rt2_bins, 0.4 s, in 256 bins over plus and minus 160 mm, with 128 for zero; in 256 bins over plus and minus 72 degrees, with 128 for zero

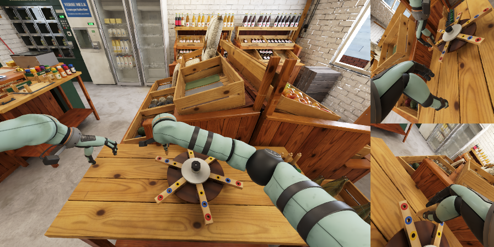R 537 93 978, -1 0 -100, 99 16 -1, 8, tips 12 28 105, 18 50 106, 3 49 105. L 452 305 1012, 0 0 -100, -63 77 0, 58, tips 13 -3 105, 18 -75 105, 3 -75 105. Base. Head 1 32. Camera 134 4 1413, 79 1 -61, 1 -100 0

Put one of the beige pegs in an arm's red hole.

0 127 155 112 127 127 129 255 128 128 128 128 128 128 128 128 128 128 128 128 128 128 128 68 128 128 128 128 128 128 128 128 128 128 128 128 128 128
